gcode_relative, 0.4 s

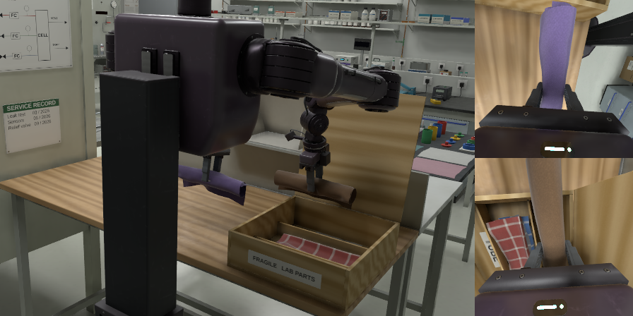R 567 -76 1045, 21 0 -98, 98 0 21, 43. L 397 202 1046, -18 0 -98, -98 0 18, 41. Base. Camera -799 -710 1544, 79 54 -28, 57 -82 4

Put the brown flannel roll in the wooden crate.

T1 G91 G1 X0.5 Y-0.7 Z-0.3 A0.2 B0.0 C0.0 S38.8
T2 G91 G1 X0.5 Y-0.7 Z-0.1 A0.0 B0.0 C0.0 S37.0
M100 (base) -0.9 -66.0 0.1
